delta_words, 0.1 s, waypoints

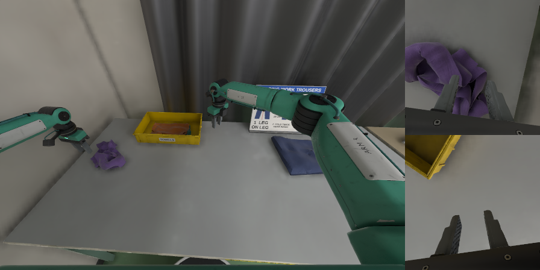R 80 468 605, 0 100 0, 72 0 69, 34. L -593 521 459, 0 100 0, -98 0 19, 40. Base. Head 0 42. Camera 630, 0 67 74, 100 0 0

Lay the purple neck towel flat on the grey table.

R down 1 away 1 tipaway 0 L left 3 down 23 near 8 ccw 9 B500500500 E498500
